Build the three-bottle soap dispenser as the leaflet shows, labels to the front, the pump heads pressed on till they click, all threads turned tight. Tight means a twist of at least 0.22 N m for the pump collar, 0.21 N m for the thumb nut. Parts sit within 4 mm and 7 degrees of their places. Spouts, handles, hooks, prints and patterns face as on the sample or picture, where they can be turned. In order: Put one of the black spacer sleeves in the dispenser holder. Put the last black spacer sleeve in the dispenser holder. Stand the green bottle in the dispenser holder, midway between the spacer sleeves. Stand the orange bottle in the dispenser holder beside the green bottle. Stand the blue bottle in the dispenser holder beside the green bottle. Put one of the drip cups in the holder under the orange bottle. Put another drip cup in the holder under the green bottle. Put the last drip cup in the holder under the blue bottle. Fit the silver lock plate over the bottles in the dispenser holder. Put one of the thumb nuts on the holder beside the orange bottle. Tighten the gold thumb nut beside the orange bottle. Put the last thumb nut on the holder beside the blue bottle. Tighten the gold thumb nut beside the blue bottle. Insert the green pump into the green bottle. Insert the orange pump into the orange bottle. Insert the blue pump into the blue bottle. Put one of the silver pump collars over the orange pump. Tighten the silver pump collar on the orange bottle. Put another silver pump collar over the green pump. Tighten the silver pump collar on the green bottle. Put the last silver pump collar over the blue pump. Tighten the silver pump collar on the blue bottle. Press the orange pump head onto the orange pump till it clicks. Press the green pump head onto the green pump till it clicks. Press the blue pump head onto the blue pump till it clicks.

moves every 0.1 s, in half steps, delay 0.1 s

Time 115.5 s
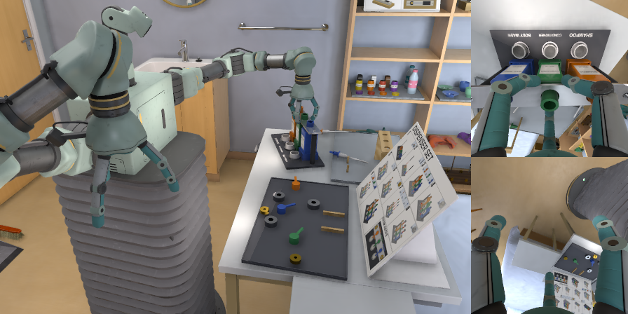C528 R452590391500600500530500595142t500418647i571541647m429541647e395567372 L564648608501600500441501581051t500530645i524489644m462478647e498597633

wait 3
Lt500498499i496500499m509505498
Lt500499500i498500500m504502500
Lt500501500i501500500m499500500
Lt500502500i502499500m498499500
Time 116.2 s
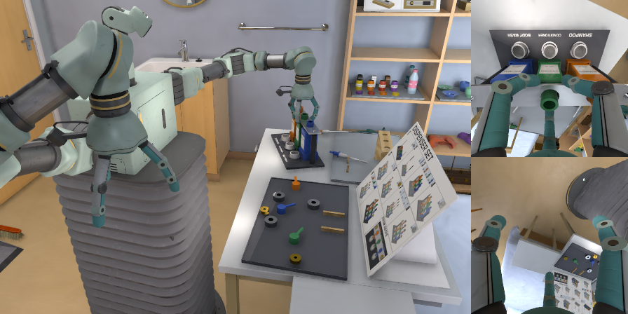C528 R452590391500600500530500595142t500418647i571541647m429541647e395567372 L564648608501600500441500581052t500531645i524489644m461477647e498597633

Lt500503500i503498500m498499500
Lt500504500i504497500m497498500
Lt500513501i513491502m492495500
Lt500514501i514490502m494496500
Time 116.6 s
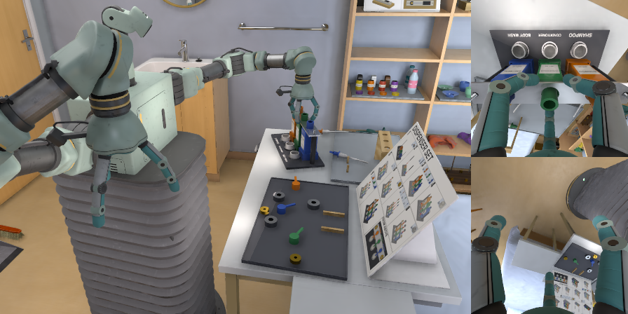C528 R452590391500600500530500595142t500418647i571541647m429541647e395567372 L564647608501600500441500581060t500535646i528487644m458476647e498597633

Li512491502m497498500
Lm502501499
Lt500502500i503497500m504503500
L498484499m504503500
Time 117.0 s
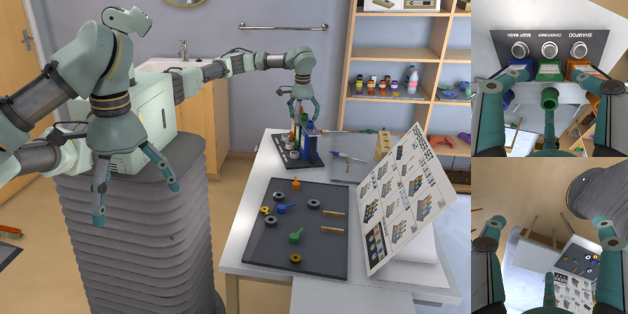C528 R452590391500600500530500595142t500418647i571541647m429541647e395567372 L564647608501600500441500581081t500547647i541477647m454474646e498597633

L498464499
L497434493501506498500
L492412484501516498500m501500500
L478418455500528500500
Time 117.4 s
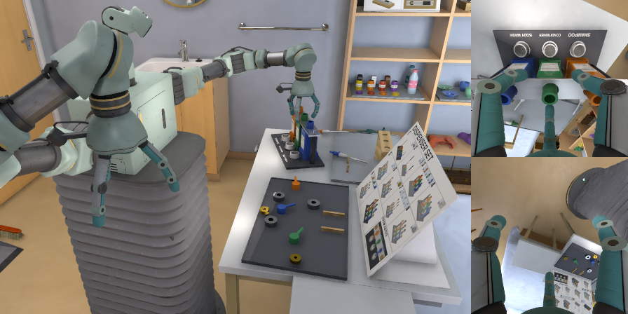C528 R452590391500600500530500595142t500418647i571541647m429541647e395567372 L564641607501600500442501582080t500548647i542476646m457476647e498594632

L465444421500536500500t500497500i498501500m502501500
L455482391502536501500t500489500i490505500m510505500
L451510376502532501500t500488500i490506500m510506500
L446530373500526503500t500488500i490506500m510506500
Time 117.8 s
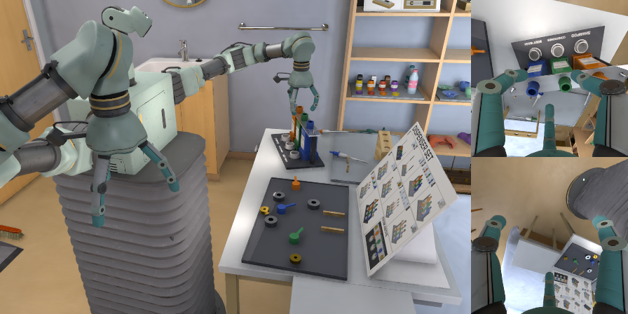C528 R452590391500600500530500595142t500418647i571541647m429541647e395567372 L559633594502600501459500591069t500542647i537479647m462478647e501592630

L446540373499524502500t500489500i490506500m511506500
L447544376499524502500t500497499i496502499m505502499
L448546377497526500500t500499500i499501500m502501500
L448548377499526502500t500499500i499500500m501501500
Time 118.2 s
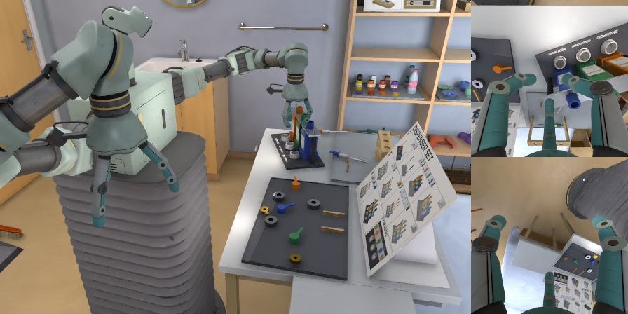C528 R452590391500600500530500595142t500418647i571541647m429541647e395567372 L550640573501600501473499596048t500532646i528484646m472484646e507595625

L448548377500526500500t500494499i494503499m506504499
L448550377500528500500t500499500i499500500m501500500e558522429
L450548378498528499500t500497499i496503499m505503499e556524425
L450548378497528500500t500501501i500500501m500500501e557528413
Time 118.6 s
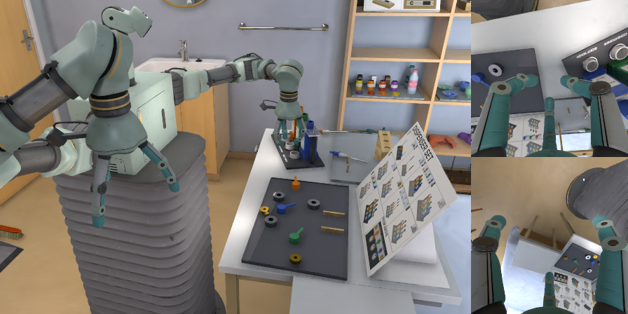C528 R452590391500600500530500595142t500418647i571541647m429541647e395567372 L542648552501600501488499599042t500529646i525485646m475485646e516599614

L450548378499528502500t500498500i497502500m503502500
L450548378499528502500t500501501i501500501m499499501
L448548377499528502500
L448550377500526500500m498499500
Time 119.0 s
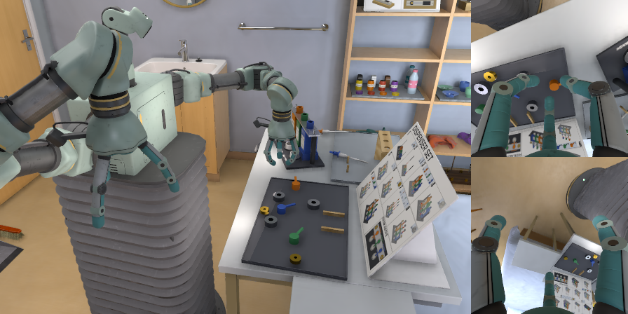C528 R452590391500600500530500595142t500418647i571541647m429541647e395567372 L534657531501600501505499600040t500528646i524486646m476486647e526605597

L448548377500526500500
L449548379500526500500
L451546383497528500500
L458540401497524500500
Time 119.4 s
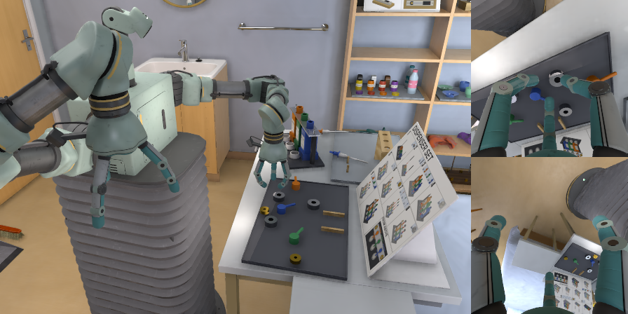C528 R452590390500600500530500595142t500418647i571541647m429541647e395567372 L526665510500600501520499598042t500529647i525486647m475485647e532612576

L468530425497518500500
L481516457
L491506481
hold
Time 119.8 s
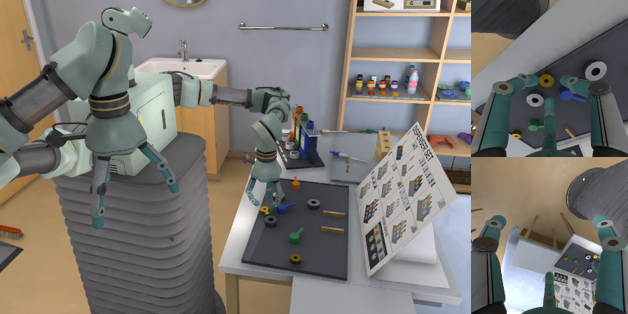C528 R452590390500600500530500595142t500418647i571541647m429541647e395567372 L521671497500600500530499595042t500529647i525486647m475485647e532615566

hold
hold
hold
hold
L498498503
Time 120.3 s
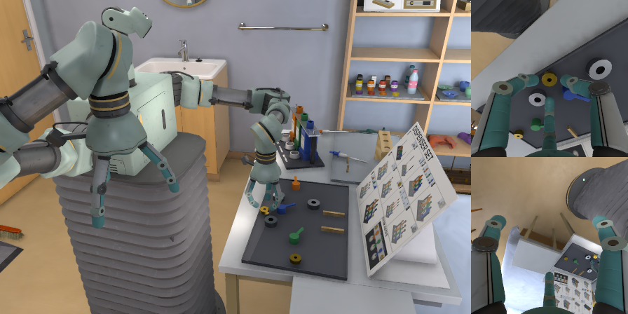C528 R452590390500600500530500595142t500418647i571541647m429541647e395567372 L521671497500600500530500595042t500529647i525486647m475485647e532615566

L498498506
hold
hold
hold
L498510503500502500500
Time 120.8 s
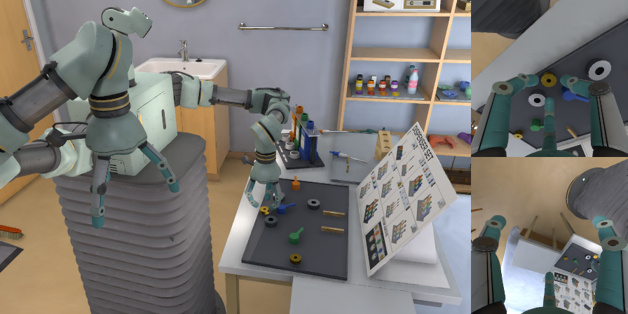C528 R452590390500600500530500595142t500418647i571541647m429541647e395567372 L521671497500600500530500595042t500529647i525486647m475485647e532615566

L498524503t500495500i496502500m504502500
L497534505i495502500m504503500
L498534503t500494500i495502500m504503500
L498522503t500495500i495503500m504503500
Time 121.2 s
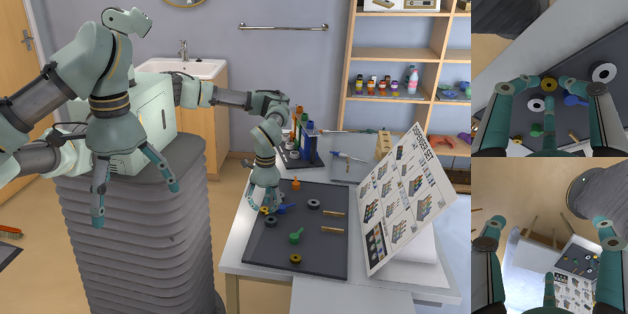C528 R452590390500600500530500595142t500418647i571541647m429541647e395567372 L520675497500600500531500595033t500524647i521488647m478488647e532618567

Lt500495500i495503500m504502500
Lt500495500i495503500m505502500
L499500502t500495500i495503500m505502500
Lt500496498i495503498m505503498
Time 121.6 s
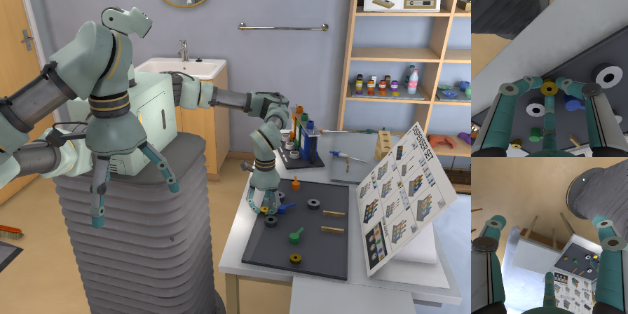C528 R452590390500600500530500595142t500418647i571541647m429541647e395567372 L520677497500600500531500595026t500520647i518490647m481489647e532619567

Lt500492496i489506494m511506494
Lt500487493i483509490m516510490
hold
L499496504500498500500m515509492
